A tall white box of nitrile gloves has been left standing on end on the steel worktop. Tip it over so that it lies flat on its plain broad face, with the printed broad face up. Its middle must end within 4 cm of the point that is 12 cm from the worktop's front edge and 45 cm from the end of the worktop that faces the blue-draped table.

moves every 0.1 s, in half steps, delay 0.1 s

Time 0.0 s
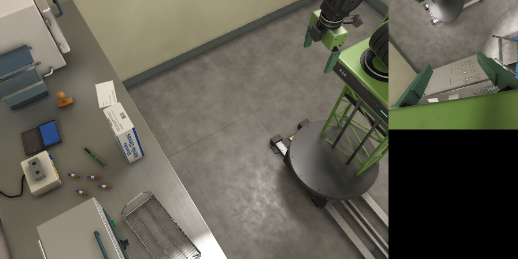C560 R585721439500600500538500408104e653568466

hold
R494502499500502500500
R480504497500504500500
R458508492500510500500
R436512489500518500500
R417516486500522500500
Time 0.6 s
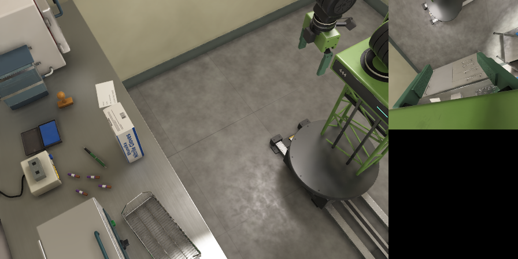C560 R579722438500600500533500406104e648568464

R406518484500524500500
R402520484500524500500
R402520484499526502500
R402518484501526503500
R402518484502524501500
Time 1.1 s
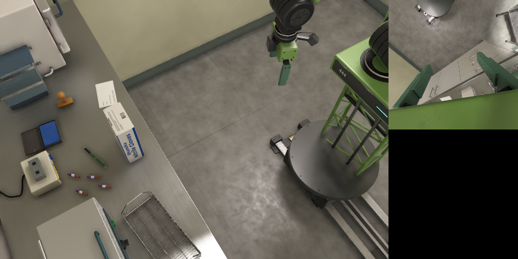C560 R552727433501600500509500400104e623573457

R400520483500524500500
R402520484499526502500
R403518485499526502500
R402518484499526502500
R400520483501526503500
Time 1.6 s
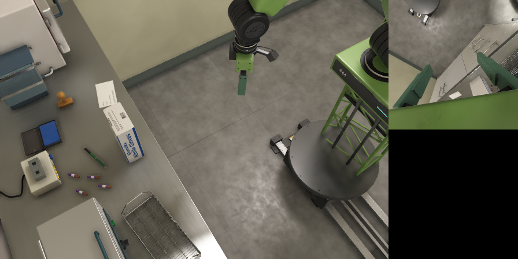C560 R525732429501600500485500401104e600581451

R402518484502524501500
R402518484500524500500
R399520484499526502500
R402520484499526502500
R403518482499524502500
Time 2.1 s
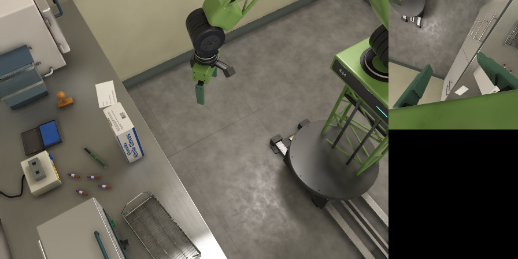C560 R497737424501600500461500408104e578592447

R400518483501526503500
R402520484502526501500
R402520484499524502500
R402520484499524502500
R403518485499526502500
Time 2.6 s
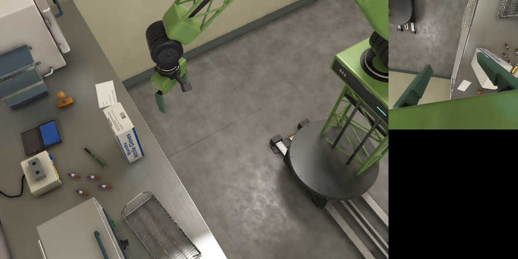C560 R470743420501600500440500420104e559605443

R403518482499526502500
R400520483502526501500
R400520483502524501500
R402520484499524502500
R407518487499524502500
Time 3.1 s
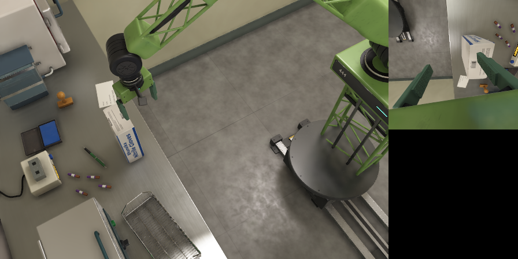C560 R443748415501600500423501437104e540623439

R420516488499522502500
R436514489499516502500
R458508492501510503500
R476504497501506503500
R492502497
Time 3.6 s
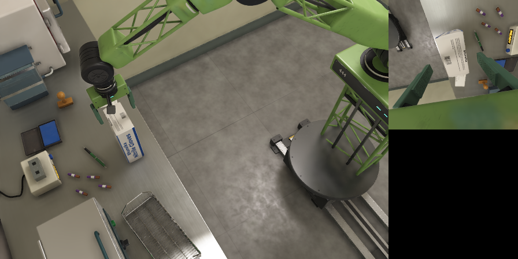C560 R425751412500600500413500450104e527638437

R497498501
R500498500500500500500
hold
hold
R500508500
R500522500
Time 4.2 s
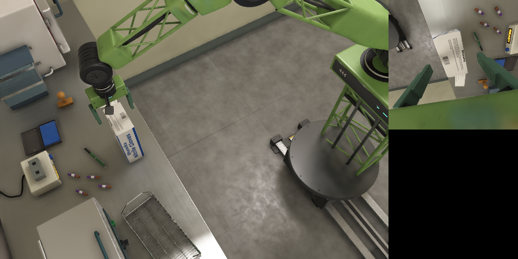C560 R425751412500600500413500451104e527639437

R501540503
R501554503500498500500
R501556503
R500548500
R502530501
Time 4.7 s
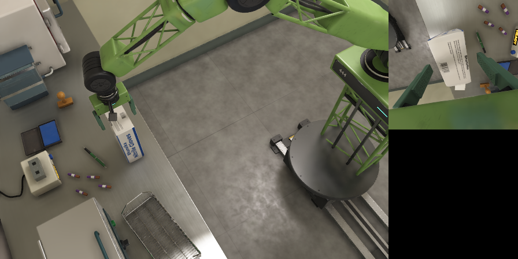C560 R425762413500600500414500450104e523644436

R502516501
hold
hold
hold
R500500500500500500460
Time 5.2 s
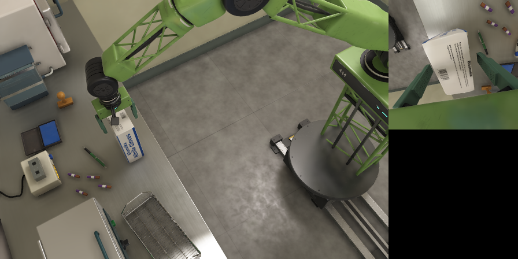C560 R425767413500600500414500450104e522645436

R500500500500500500460
R500500500500500500460
R500500500500500500462
hold
hold
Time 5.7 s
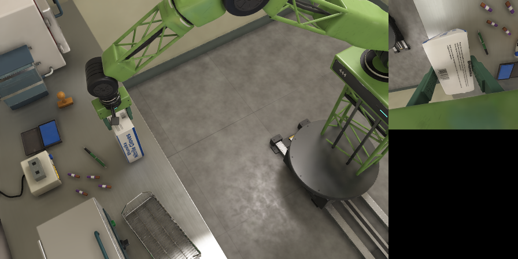C560 R425767413500600500414500450067e522645436

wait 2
R500498500
R503486499499500502490
R510474499497500508500
R525468494496502518500
R539470487493506526500
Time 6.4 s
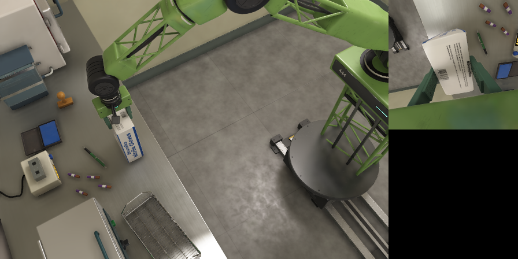C560 R426765413497600499414497450066e524642437

R544482478489510529500
R546494472488512530500
R543504468487512532500
R544506464485512531500
R542512463482510529500
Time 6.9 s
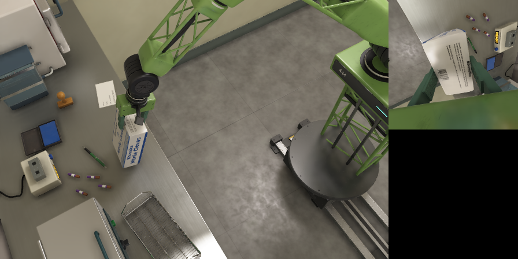C560 R437762406468594491415467459066e540624435

R538518462482508529500
R538524462483506532500
R538528465483504532500
R537532467484500533500
R536534473486496534500
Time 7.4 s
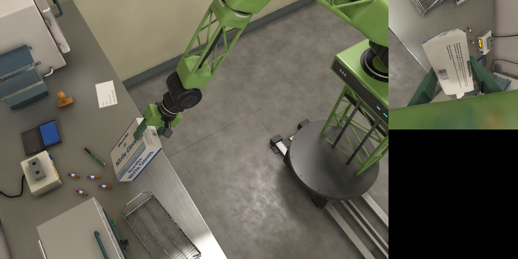C560 R448767396440577479427437474066e545621430

R534538483486492534500
R530540493486490534500
R526548504486490534500
R524554515487488532500
R520556524485488531500
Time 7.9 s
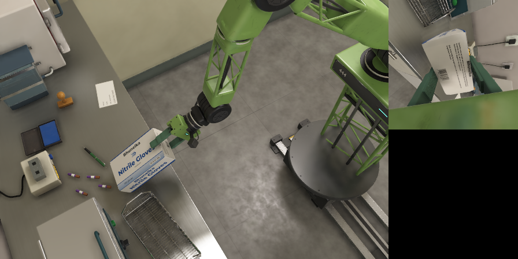C560 R457778392421550465454414480066e534634424

R515554528484488530500
R511548523486490527500
R509538520489494521500
R507522511494498513500
R501512506497498508500
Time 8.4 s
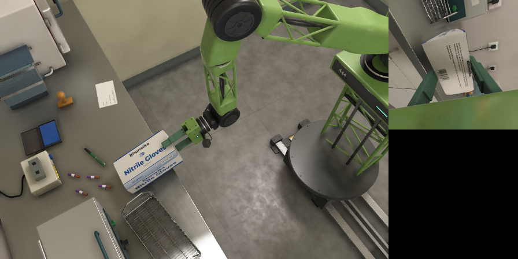C560 R461792398415524452479403489066e515661429

hold
hold
hold
R502500501
R503508502496500507500
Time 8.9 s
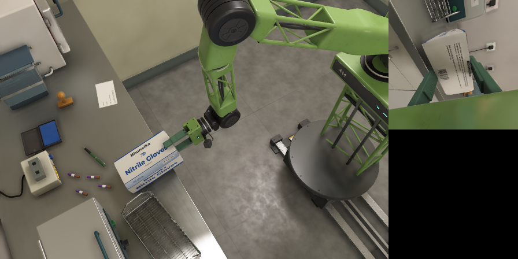C560 R461793399415521452482402489065e513664429

R505518503493500512500
R505530503489500517500
R507534504488500519500
R508532505489500517500
R507524504492500514500
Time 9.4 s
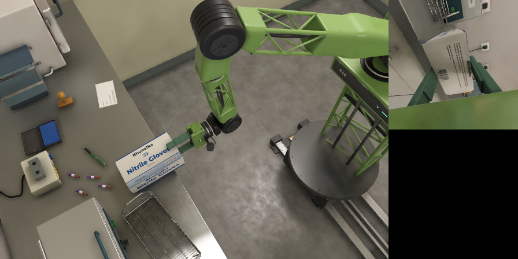C560 R463799400414509451492400496066e507679428

R505514503495500508500
R502508501498500503500
hold
hold
R500498500499500502539
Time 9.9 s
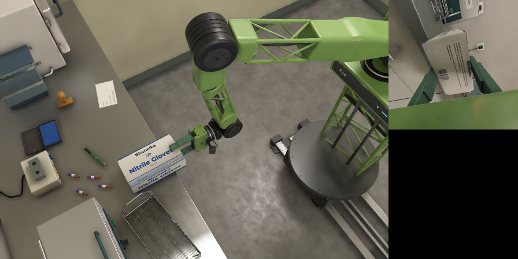C560 R464803401413501450499400500066e503688428

hold
hold
hold
hold
hold
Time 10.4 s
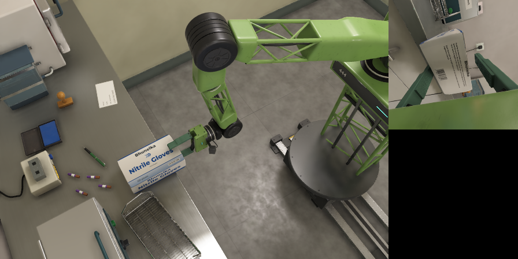C560 R464803401413500450500400500101e503688428

R508500505
R522500514
R538492522
R552480530
R546464528
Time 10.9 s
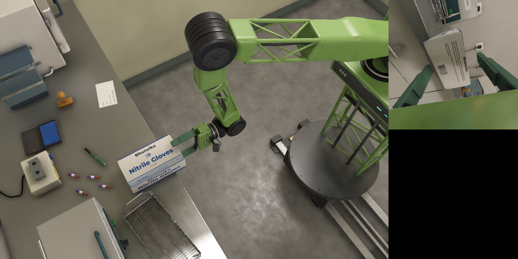C560 R469802403413500450499400500104e503688430

R524446515
R506448501
R500466500
R497486501
R498494499
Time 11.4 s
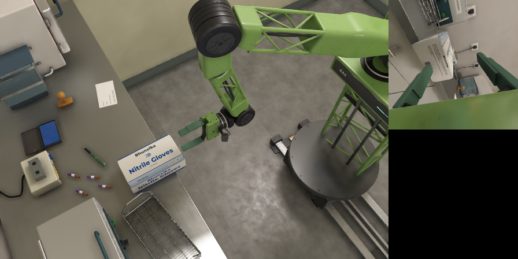C560 R475791407413500450499400500104e506678433

hold
hold
hold
R493500496
R483500489
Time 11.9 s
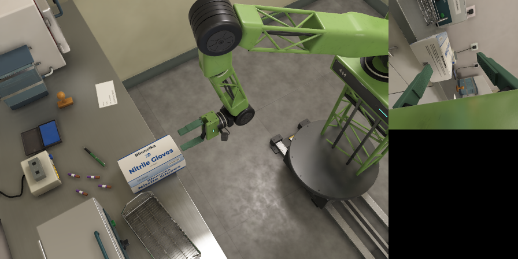C560 R475790407413500450500400500104e506677433

R475500484
R468500483
R465500481
R465500481
R469500481
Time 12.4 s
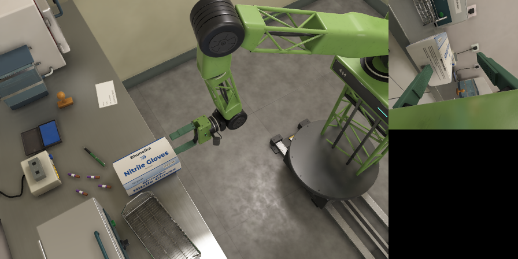C560 R466790402413500450500400500104e507676430

R476500485
R485500491
R492500495
hold
hold
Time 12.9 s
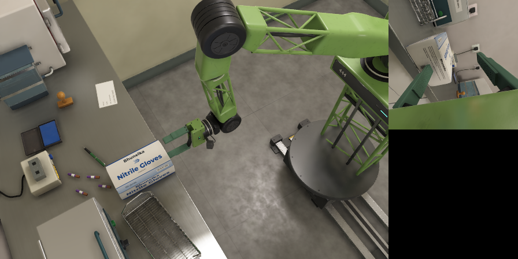C560 R462790399413500450500400500104e508675429

hold
R514498508
R529492518
R549476528
R562462534
R555450532
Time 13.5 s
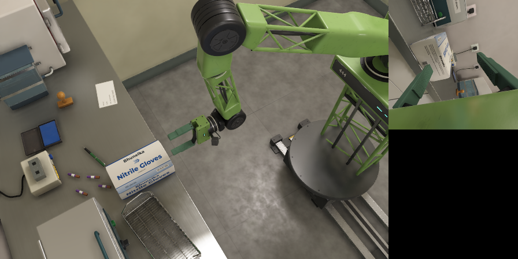C560 R468788403413500450499400500104e508673431

R541446525
R524460515
R512476507
hold
hold
